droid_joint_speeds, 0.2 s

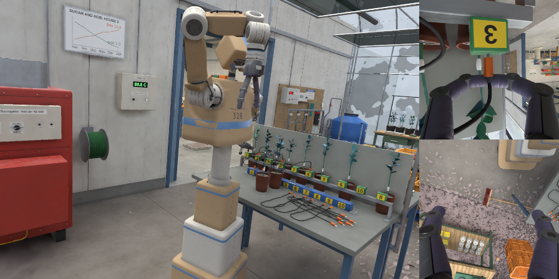R joints -5 146 32 109 -83 59 42, 275 -367 581, 0 0 -100, 0 100 0, 126, tips 0 -74 146, 0 74 147. L joints -42 65 -83 56 36 -56 91, -178 820 165, 5 91 -40, -100 5 -1, 0, tips 0 8 127, 0 -8 128. Torso joints 678. Base. Camera 648 -1255 625, -49 85 -18, 85 52 9

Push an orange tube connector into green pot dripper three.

[-0.01, 0.00, 0.02, 0.02, 0.01, 0.00, 0.03, 0.00, 0.000, 0.000, 0.000, 0.000, 0.000, 0.000, 0.14, -0.14, -0.09, -0.26, -0.16, 0.09, 0.14, 1.00, 0.000, 0.000, 0.000, 0.000, 0.000, 0.000, 0.003, 0.000, 0.000, 0.00]
